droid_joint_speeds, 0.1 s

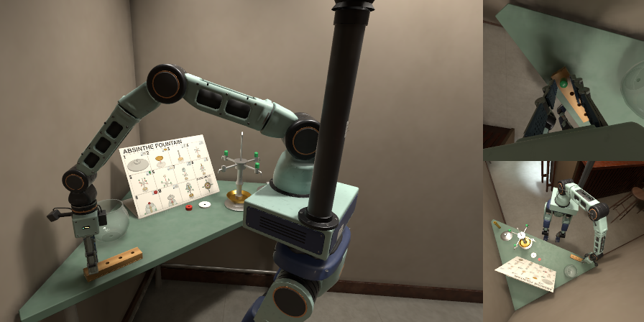R joints -34 66 2 76 -3 38 -21, 507 343 48, 0 1 -100, 85 -52 0, 35. Torso joints 411. Base. Camera -226 706 658, 50 -80 -35, -84 -54 5

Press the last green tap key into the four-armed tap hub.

[-0.08, 0.00, -0.06, -0.01, -0.06, 0.03, 0.01, 1.00, 0.000, 0.000, 0.000, 0.00]
